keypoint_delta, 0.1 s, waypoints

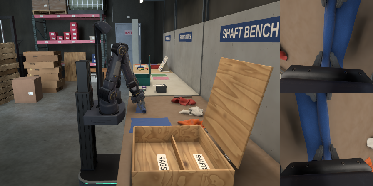R 19 546 1752, 41 91 0, 91 -41 1, 24. L 18 547 1895, 41 91 1, -91 41 -1, 25. Base. Camera 1374, 0 23 97, 100 1 0

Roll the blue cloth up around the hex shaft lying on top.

R486508500543482500498498499 L487506500545481501497498500 B500500500
